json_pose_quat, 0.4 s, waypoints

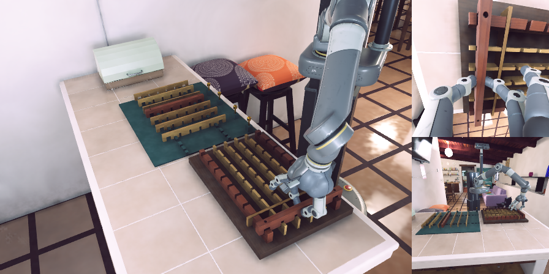R 710 107 86, -9 -14 -99, -53 -83 17, 12, tips 0 -19 175, 30 94 177, 0 16 177, -30 95 176. Base. Camera 1379 244 794, -68 -45 -58, -51 86 -6
{"arm": {"position": [0.710, 0.107, 0.086], "rotation": [0.080, 0.956, -0.282, -0.025], "gripper": 0.012, "thumb": [0.000, -0.019, 0.175], "index": [0.030, 0.094, 0.177], "middle": [0.000, 0.016, 0.177], "ring": [-0.030, 0.095, 0.176]}, "base": [0.000, 0.000, 0.000]}

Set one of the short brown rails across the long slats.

{"arm": {"position": [0.711, 0.106, 0.077], "rotation": [0.079, 0.956, -0.282, -0.024], "gripper": 0.000, "thumb": [0.000, -0.001, 0.167], "middle": [0.000, -0.010, 0.165], "ring": [-0.030, 0.095, 0.177]}}
